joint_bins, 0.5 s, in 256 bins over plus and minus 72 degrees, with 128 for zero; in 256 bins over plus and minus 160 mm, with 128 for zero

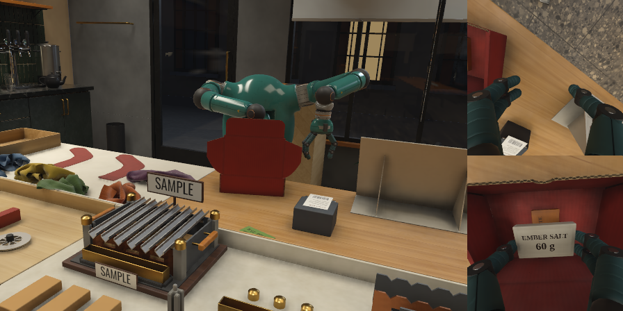R joints 113 29 -80 62 94 -85 -33, 590 2 71, 0 0 -100, 0 100 0, 85, tips 0 -51 146, 12 51 147, -12 51 147. L joints 127 71 -103 90 110 -78 -34, 558 258 148, 0 0 -100, -26 97 0, 76, tips 0 47 145, 12 -47 146, -12 -46 146. Torso joints 402. Base. Camera 2035 44 530, -96 -8 -26, -9 99 4

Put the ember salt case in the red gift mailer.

124 125 124 124 127 133 126 142 128 128 128 128 128 128 128 128 128 128 128 128 128 128 128 128 154 128 128 128 128 128 128 128 128 128 128 128 128 128
